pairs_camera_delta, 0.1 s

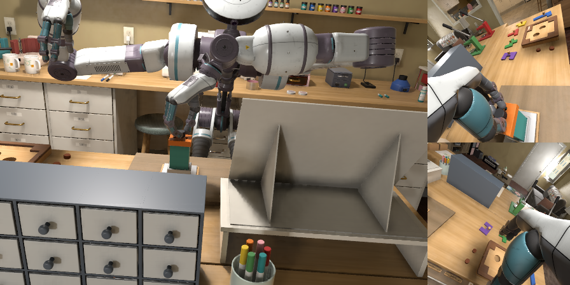R -477 -283 1130, -7 91 40, -3 40 -92, 119, tips 21 -13 152, 30 130 154, 6 130 155. L -92 -38 1051, -7 92 39, 79 -19 59, 14, tips 21 -41 152, 34 -77 154, 8 -75 153. Base. Camera 554, 8 -91 -40

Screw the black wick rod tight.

R: position x=+0 y=+0 z=+0 rotation rx=+0.1 ry=+0.0 rz=+0.0 | L: position x=-1 y=+0 z=-1 rotation rx=-0.9 ry=+15.5 rz=+7.6 grip=-14 thumb thumb_x=+2 thumb_y=-21 thumb_z=-7 index index_x=-3 index_y=+12 index_z=-4 middle middle_x=+0 middle_y=+9 middle_z=-4 | base forward=+0 left=+0 turn_left=+0.0
